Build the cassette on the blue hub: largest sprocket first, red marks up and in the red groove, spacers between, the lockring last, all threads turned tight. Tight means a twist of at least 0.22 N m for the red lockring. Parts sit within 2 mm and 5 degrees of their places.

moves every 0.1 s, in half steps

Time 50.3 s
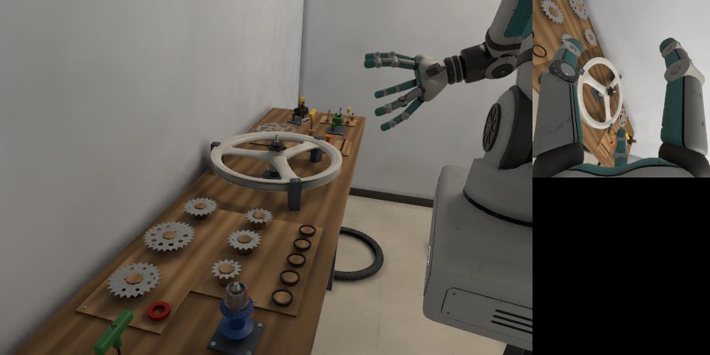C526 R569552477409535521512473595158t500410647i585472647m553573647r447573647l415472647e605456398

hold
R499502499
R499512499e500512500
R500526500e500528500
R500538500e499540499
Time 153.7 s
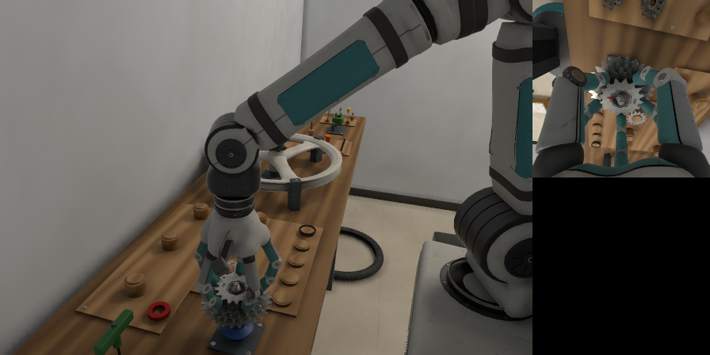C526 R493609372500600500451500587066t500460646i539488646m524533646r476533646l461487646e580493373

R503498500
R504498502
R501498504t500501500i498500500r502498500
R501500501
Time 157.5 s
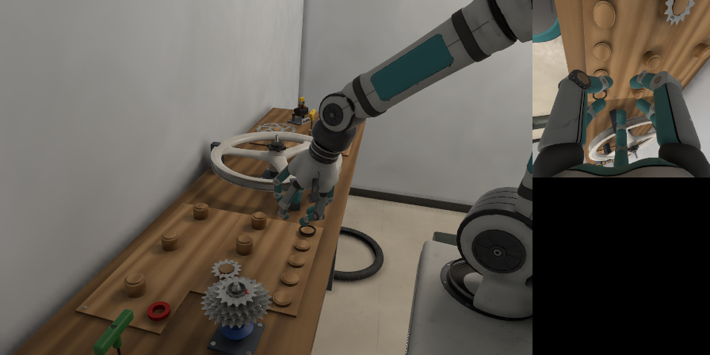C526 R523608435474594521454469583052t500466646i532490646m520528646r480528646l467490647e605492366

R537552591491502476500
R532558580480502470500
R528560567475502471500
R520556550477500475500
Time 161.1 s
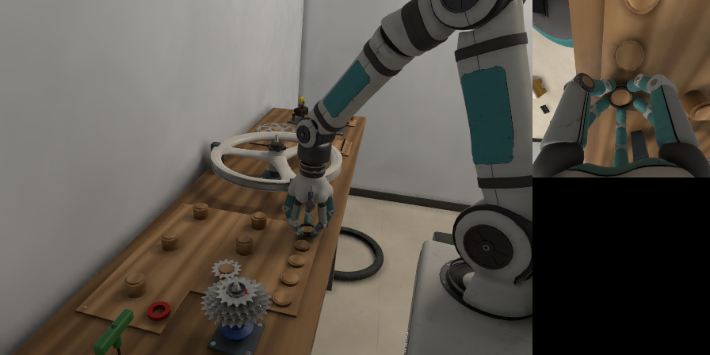C526 R531632454499600500451500587040t500473646i527492646m517523646r483523646l474491646e577497398

R497466491
R493452481504500502500
R487438466511500509500
R480428447515500516500
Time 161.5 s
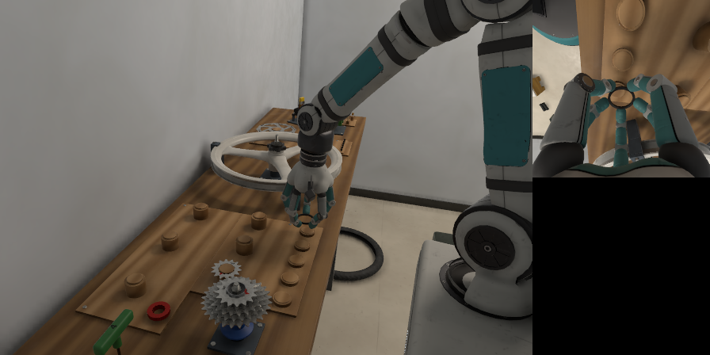C526 R529621449495600505451493587040t500473646i527492646m517523646r483523646l474491646e582494389

R475426433518500522500
R471434423519500526500
R467444419515500527500
R463452414508498523500
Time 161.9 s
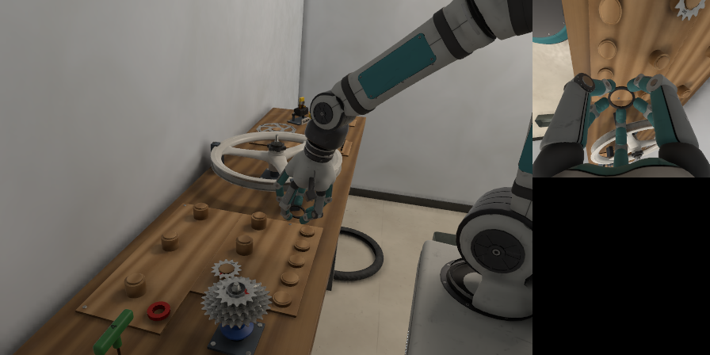C526 R521608432478596518454473585040t500473646i527492646m517523646r483523646l474491646e600492370

R460462411500498514500
R457472408491498505500
R457480408487498501500
R456486407487498501500
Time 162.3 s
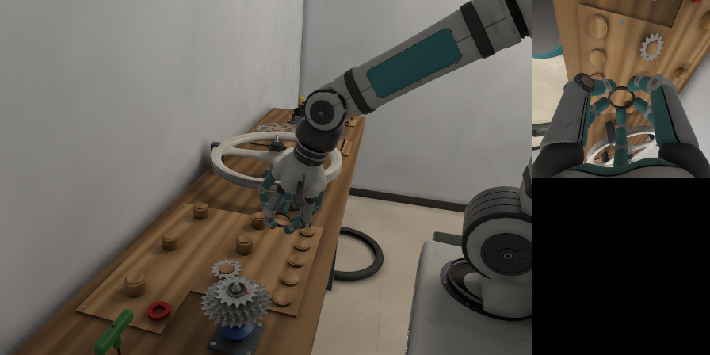C526 R512602413473595513454475585040t500473646i527492646m517523646r483523646l474491646e609493366

R454492405487498501500
R454496405487498498500
R453498407487498493500
R454500408486498486500i496500498m499497499l502501500
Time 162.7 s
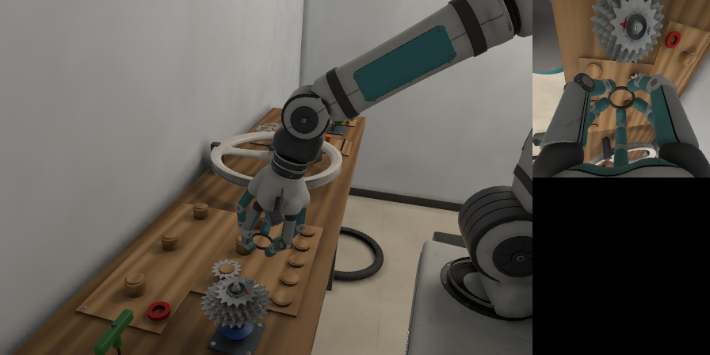C526 R503601392476597506453483587040t500473646i527492646m517523646r483523646l474491646e607492371

R456504413488500478500
R460508423491500473500
R466514435494500473500
R474520450496500476500
